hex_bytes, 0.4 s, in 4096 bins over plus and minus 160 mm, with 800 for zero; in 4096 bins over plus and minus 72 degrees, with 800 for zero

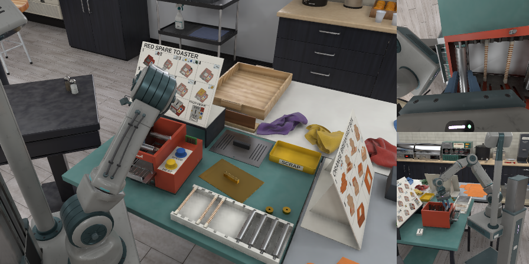R -219 742 972, -13 95 -28, 42 31 85, 23. Base. Camera 913, 0 58 82, 100 0 0

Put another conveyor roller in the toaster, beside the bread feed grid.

7FC80983A800800800DE2800800800
